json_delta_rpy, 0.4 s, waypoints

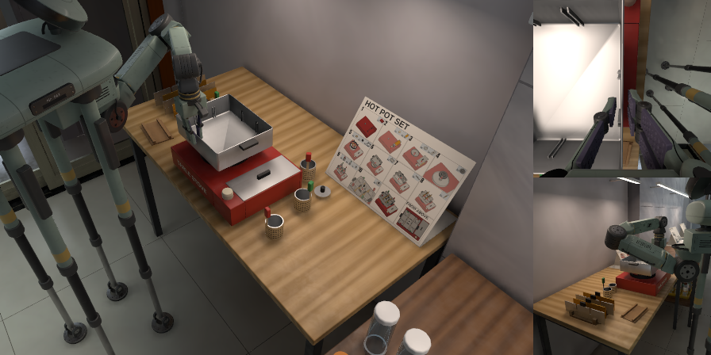R 343 -279 201, 0 0 -100, -95 32 0, 18. Base. Camera -475 -1104 1080, 61 41 -68, 56 -83 0

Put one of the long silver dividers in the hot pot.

{"arm": {"position": {"x": 14.2, "y": 6.4, "z": 60.0}, "rotation": {"roll": 0.4, "pitch": 0.2, "yaw": 2.9}, "grip": 0.20}, "base": {"forward": -0.1, "left": -0.1, "turn_left": 0.0}}
